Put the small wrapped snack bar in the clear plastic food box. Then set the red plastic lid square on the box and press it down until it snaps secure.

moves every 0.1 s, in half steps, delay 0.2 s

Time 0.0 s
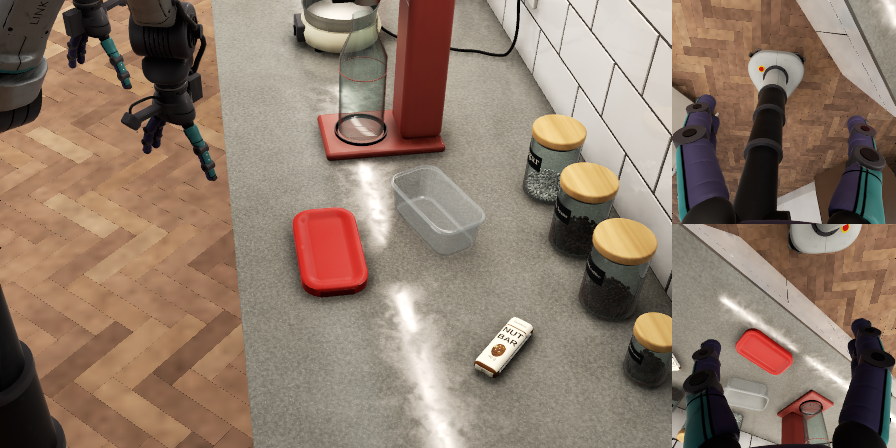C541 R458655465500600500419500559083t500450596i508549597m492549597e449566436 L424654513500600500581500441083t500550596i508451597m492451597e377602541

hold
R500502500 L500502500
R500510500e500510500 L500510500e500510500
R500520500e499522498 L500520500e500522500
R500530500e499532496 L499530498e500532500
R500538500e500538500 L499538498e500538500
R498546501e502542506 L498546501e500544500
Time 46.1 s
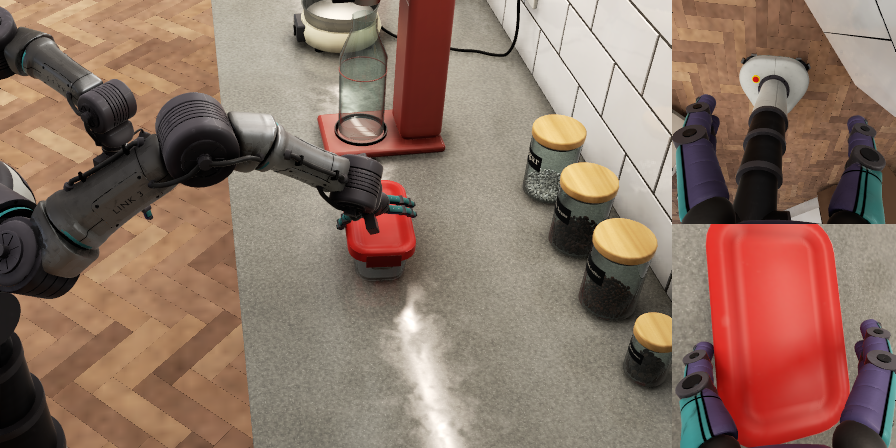C541 R519703495523579557595468505083t500446594i508554595m492553595e464641455 L424711513500600500581500441083t500550596i508451597m492451597e377659541

R518496505
R528498511
R530500513
R528500513
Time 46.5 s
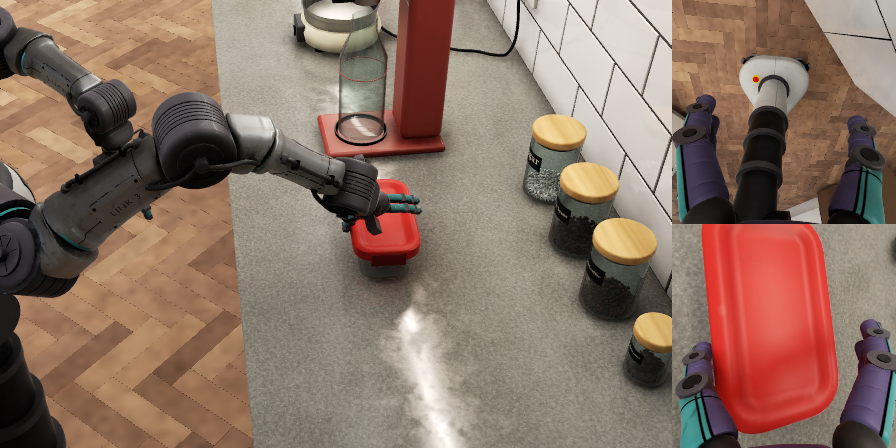C541 R523702495528577557593462505083t500446594i508554595m492553595e465642454 L424711513500600500581500441083t500550596i508451597m492451597e377659541

R526500512
R517500508
R507500502
R502498499
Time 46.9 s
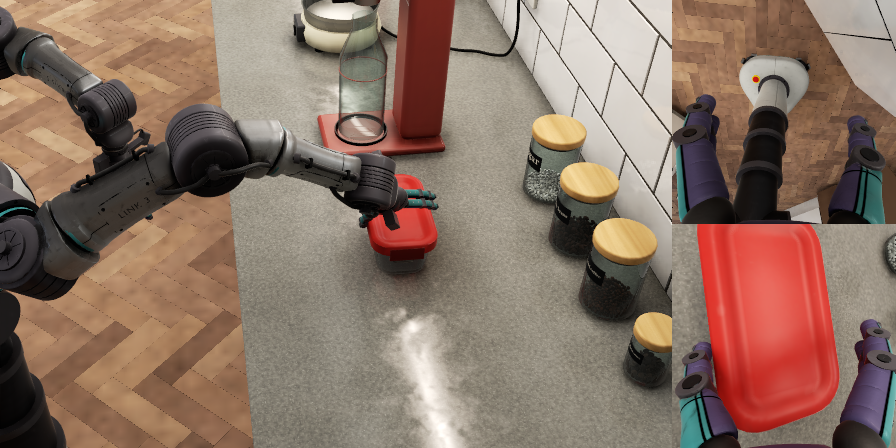C541 R528702498528577557593463505083t500446594i508554595m492553595e467646457 L424711513500600500581500441083t500550596i508451597m492451597e377659541

hold
hold
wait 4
R491482496t500499500i500501499m500502499
R480464495t500495497i500504497m500505497
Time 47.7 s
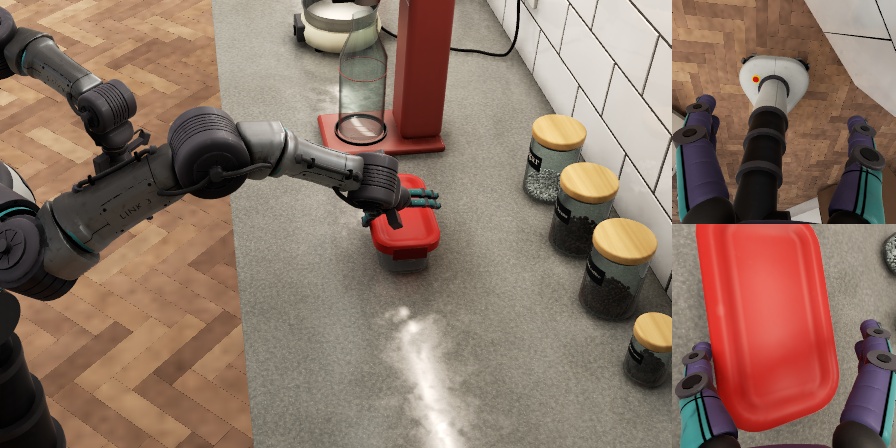C541 R528702498528577557593462505083t500446593i508554595m492553595e467647458 L424711513500600500581500441083t500550596i508451597m492451597e377659541

R471454493t500492495i500508495m500508495
R468450490t500492494i500509494m500509494
R462442481
R455436473
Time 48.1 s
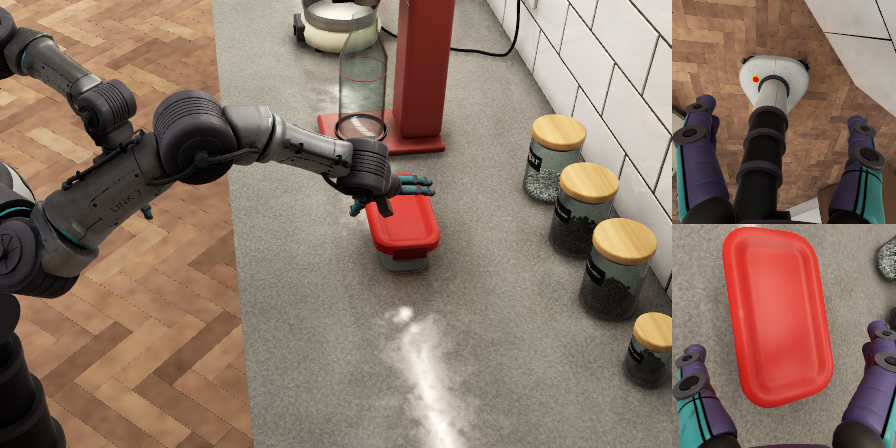C541 R524695497528577557592462505083t500440590i508559591m492558591e464641456 L424711513500600500581500441083t500550596i508451597m492451597e377659541

R455432471
R457436472
R465450478
R475464486
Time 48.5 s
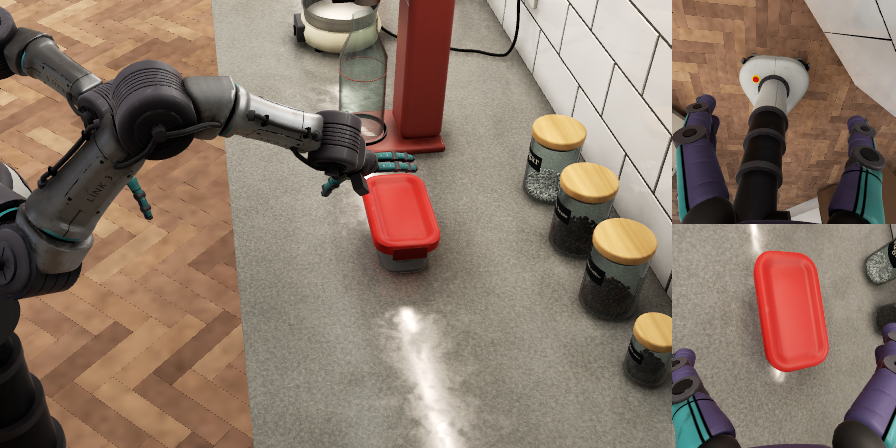C541 R515681491528577557592462505083t500437587i508563588m492563588e455629451 L424711513500600500581500441083t500550596i508451597m492451597e377659541

R488482493
Re493498506
R500500500
hold
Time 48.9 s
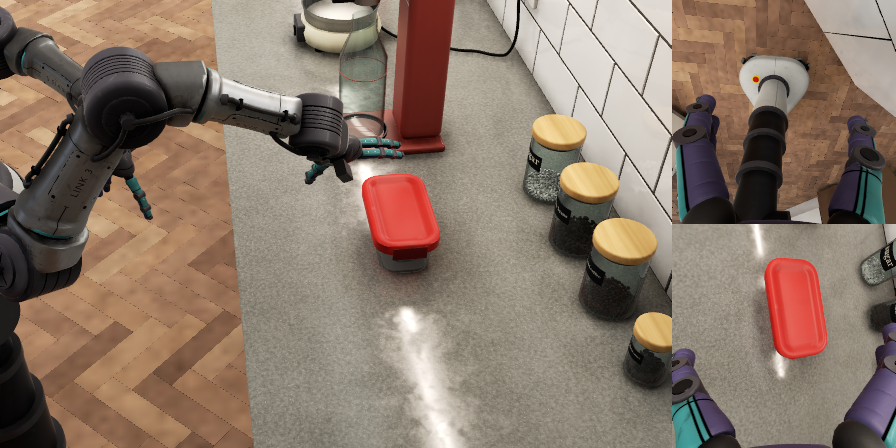C541 R511675488528577557593462505083t500437587i508563588m492563588e448624449 L424711513500600500581500441083t500550596i508451597m492451597e377659541

R500498500
hold
hold
hold
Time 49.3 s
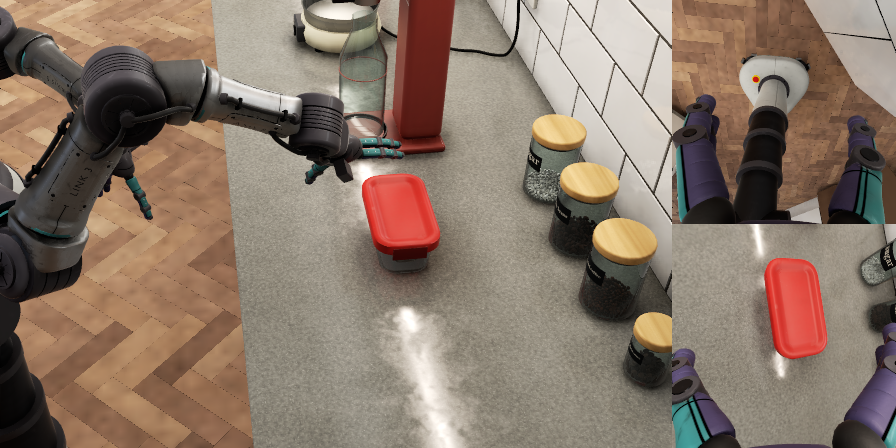C541 R511675489528577557593462505083t500437587i508563588m492563588e448624449 L424711513500600500581500441083t500550596i508451597m492451597e377659541

hold
hold
hold
hold
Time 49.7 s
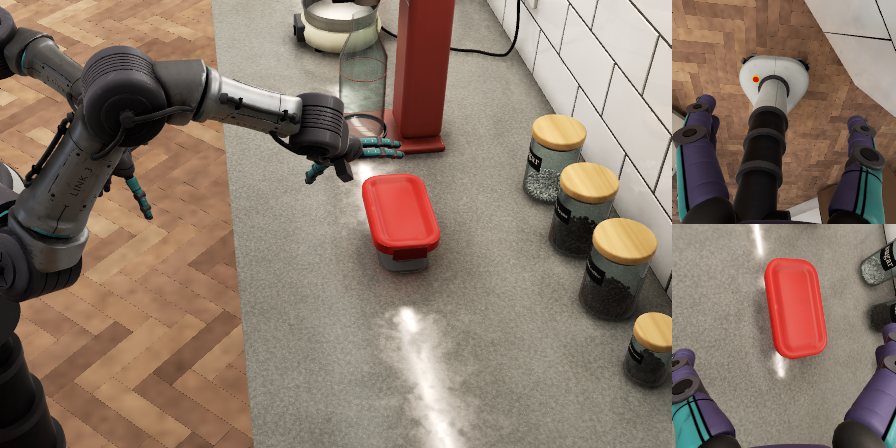C541 R511675489528577557593462505083t500437587i508563588m492563588e448624449 L424711513500600500581500441083t500550596i508451597m492451597e377659541

done
